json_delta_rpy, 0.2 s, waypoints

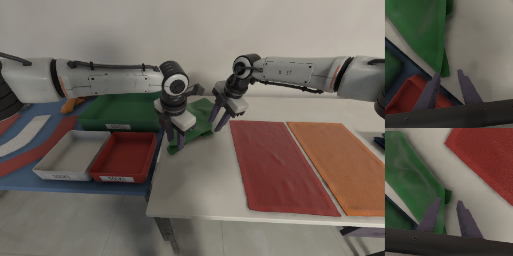R 632 -89 894, 18 24 -95, -84 -47 -28, 39. L 534 61 891, 16 6 -99, -69 -71 -15, 42. Base. Head 0 41. Camera 154 0 1293, 75 0 -66, 0 -100 0

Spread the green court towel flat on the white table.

{"right": {"position": {"x": -0.5, "y": 2.1, "z": -16.7}, "rotation": {"roll": -5.1, "pitch": 2.9, "yaw": -2.1}}, "left": {"position": {"x": -0.5, "y": -2.0, "z": -13.9}, "rotation": {"roll": 0.0, "pitch": 2.5, "yaw": 1.5}, "grip": 0.30}, "base": {"forward": -0.1, "left": 0.0, "turn_left": 0.0}}
